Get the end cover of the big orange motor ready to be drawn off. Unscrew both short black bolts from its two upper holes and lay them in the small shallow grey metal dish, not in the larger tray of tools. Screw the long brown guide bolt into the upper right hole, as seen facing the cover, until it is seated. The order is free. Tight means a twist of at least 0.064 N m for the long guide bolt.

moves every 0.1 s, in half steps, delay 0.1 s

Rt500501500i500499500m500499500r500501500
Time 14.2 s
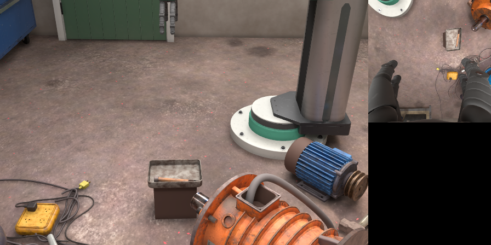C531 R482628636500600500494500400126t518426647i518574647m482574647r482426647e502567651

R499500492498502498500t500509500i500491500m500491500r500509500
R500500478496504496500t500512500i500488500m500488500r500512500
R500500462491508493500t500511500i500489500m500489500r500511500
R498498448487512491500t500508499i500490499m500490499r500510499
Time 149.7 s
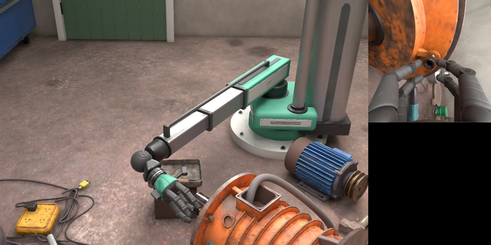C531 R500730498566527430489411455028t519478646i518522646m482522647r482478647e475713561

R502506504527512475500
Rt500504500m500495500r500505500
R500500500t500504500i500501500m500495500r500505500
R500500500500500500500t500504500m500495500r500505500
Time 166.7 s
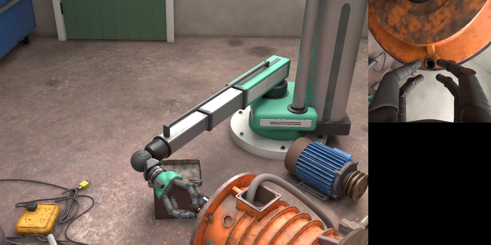C531 R501726498567520428550416522029t518478647i518522646m482521647r482478647e475713562

R496516500581526429500
R498516502581526429500
R499514506579528429500
R501514508579530429500
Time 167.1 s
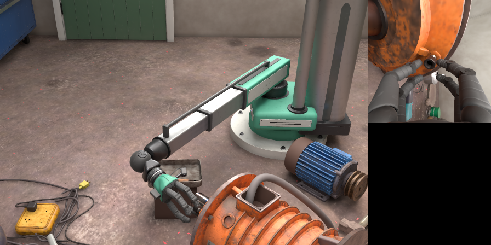C531 R500729498566526430496408462028t518478647i518522646m482522646r482478647e474713561

R503510508560524445500
R502504504529512475500
hold
hold
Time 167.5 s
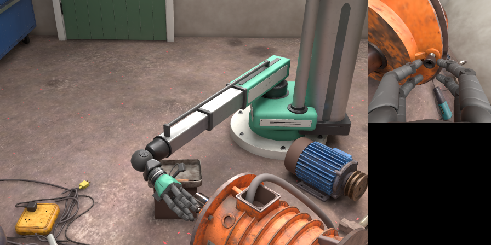C531 R500731500565530430462433436028t518478647i518522646m482522646r482478647e475713562

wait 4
Rt500506500i500496500m500495500r500505500
hold
Rt500506500i500496500
Rt500501499i500499500m500495500r500505500
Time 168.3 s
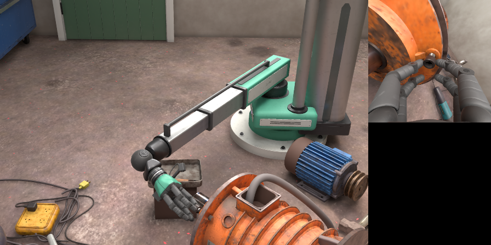C531 R500731500565530430463433436022t518482647i518520647m482518647r482481647e475713562

Rt500500499i500501500m500495500r500505500
Rm500495500r500505500
Rm500495500r500505500
Rt500505499i500493498m500495498r500505498
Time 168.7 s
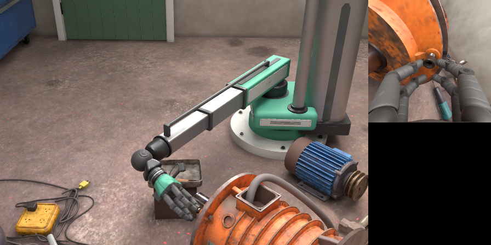C531 R500731500565530430463433436024t518481647i518521647m482513647r482486647e475713562

Rt500514494i500480492m500483491r500517491
Rt500522490i500469485m500473484r500527484
R500496498482494516500
R497492494451480544500t500522490i500470486r500522488
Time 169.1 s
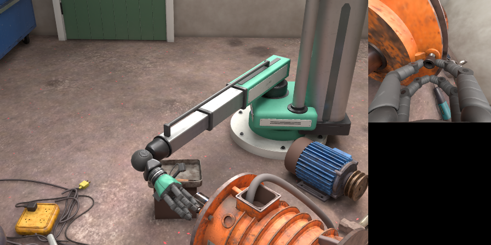C531 R500731500565530430464431437018t519483646i518517645m482505643r482494643e475713562

R497488492431472564500t500524489i500468484m500476486r500524486
R499486492423470571500t499524488i500467483m500476485
R502486496420472573500r500524485
R504486500420472573500
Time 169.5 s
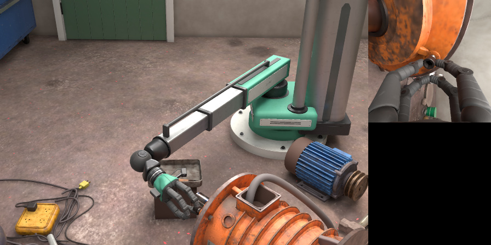C531 R500728498566525429515403480018t519483646i518517645m482505643r482495643e475713561

R506486501422474573500
R507488505422476573500
R509490507420478575500
R511492509422480577500
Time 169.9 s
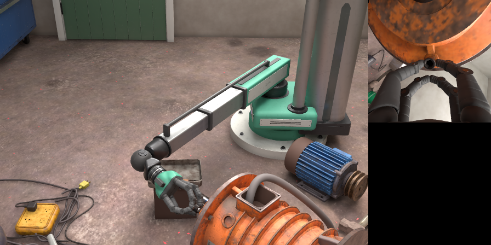C531 R501725499567519428562432540017t518484645i518518646m482505643r482495643e475713562

R509496509440484559500t500512495i500482493m500487493r500513493
R505498506471492527500t500499500i500499500m500499500r500501500
Rt500498500i500501500m500501500r500499500
Rt500497500i500502499m500502500r500498500
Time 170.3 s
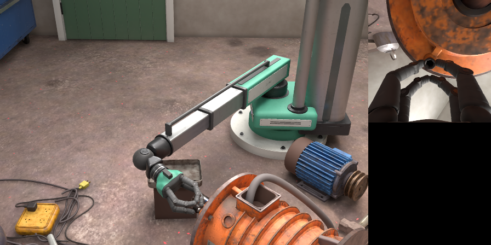C531 R503723500567517428574474562020t518483646i518519646m482506643r482494643e477713564

Rt500497500i500503499m500503499r500497499
R500502498500500500500t500497500i500503500m500503500r500497500
hold
Ri500500501m500509502r500491502
R496502500516504484500t500499501m500511503r500490503
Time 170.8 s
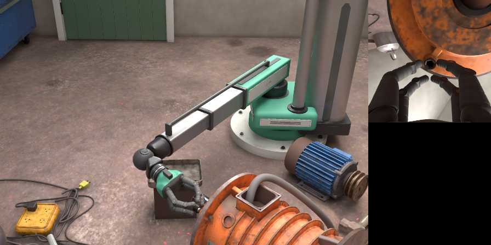C531 R503724500567518428574474562027t518479646i518522646m482510643r482490643e477713564

R490504499545512455500m500510503r500490503
R485508496565518436500m500507502r500493502
R487510493573520431500i500501500
R491512495573520431500
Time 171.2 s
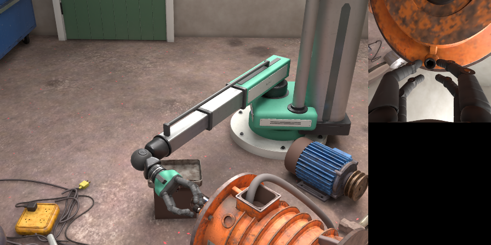C531 R500725499567520428561431538027t518478646i518521646m482520646r482480646e475713563

R494514497573522431500
R494514501575524431500
R496516502575526431500
R498516504573526433500m500501500
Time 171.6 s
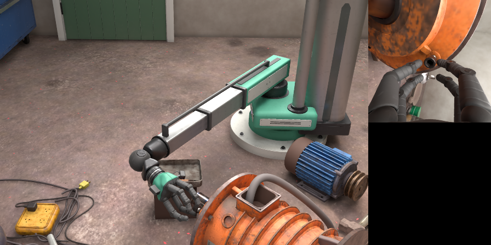C531 R499728499566525429517403482028t518478647i518522647m482521646r482478646e474713562

R501514506573528433500
R503512510571528434500
R505510511571530432500
R507510511571532432500
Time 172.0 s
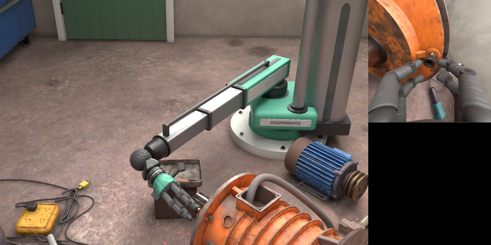C531 R499731501565530430463432436028t518478647i518522647m482522646r482478646e474713563

R509508511569532432500
R511504511569532430500
R515500508566532428500
R515500504552524444500t500505500i500495500m500495500r500503501
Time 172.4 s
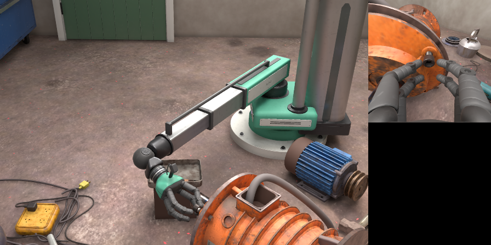C531 R501732503565532431427500432028t518478647i518522647m482522646r482481645e477713565

R510500501525512473500r500501502
Rt501500500i500495500r500500503
Rt500499500i500495500m500495500r500500503
Ri500495500m500495500r500500502
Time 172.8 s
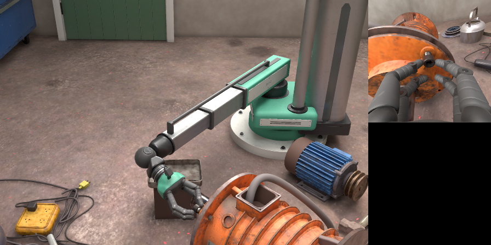C531 R502732504565532431424525440023t519479647i518518647m482518646r482489644e478713566

Ri500495500r500501502
Ri500500499m500495500
Rt500505498i500493497m500495498r500502500
Rt500515494i500480491m500482492r500514493
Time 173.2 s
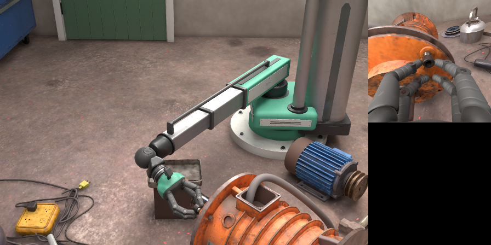C531 R502732504565532431424525441022t518479647i518516647m482512647r482493645e478713566

Rt500523490i500468483m500472484r500524485
R498498496484492516500t500525489i500465480m500472483r500526483
R493500493457480545500
R489498489437470563500
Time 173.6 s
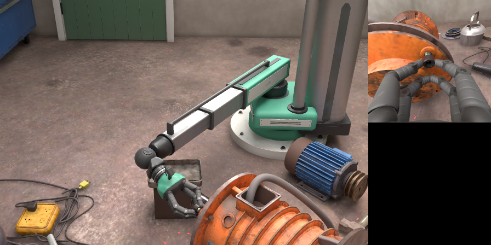C531 R502733503565532431425512435017t518482646i518515646m482506644r482496643e478713566

R490492487431466568500
R493488489429468568500i500467481
R497486490427468569500
R499484494425466569500
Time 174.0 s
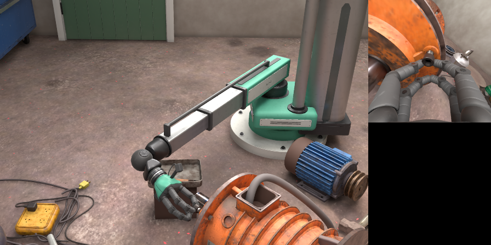C531 R499732500564531430453443432013t518483646i518513645m482506644r482496643e475713563

R504484496427468567500
R508484499427468567500
R510486503425470569500i500469484
R513488505425472569500
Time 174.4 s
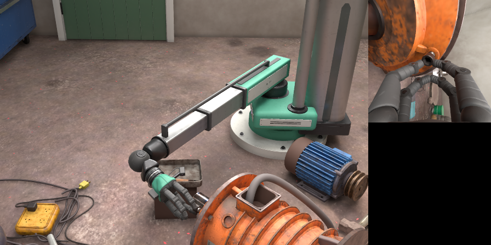C531 R498728498565525429506404472013t518483646i518512644m482506644r482496643e473713561

R515490506425472571500
R515494510425474571500
R517496512428476572500i500467482
R517498512428478574500
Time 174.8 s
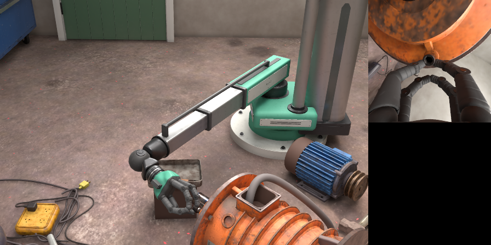C531 R499724498567519428554421529013t518486645i518514646m482506644r482496643e474713562

R518502514428480574500
R515506512444484559500t500510496i500481492m500486493r500513493
R509512505473492531500t500499500i500499500m500499500r500501500
Rt500498500i500501500m500501500r500499500
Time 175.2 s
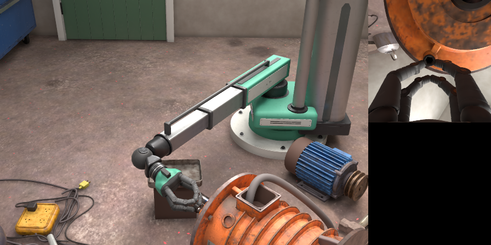C531 R502722500567516428573472562013t517486645i518515646m482506644r482496643e476713564

Rt501497500i500501500m500503500r500498500
R502502500t501498500i500499499m500503500r500497500
Rt501495500i500502499m500509501r500490501
Rt501494501m500511502r500487502
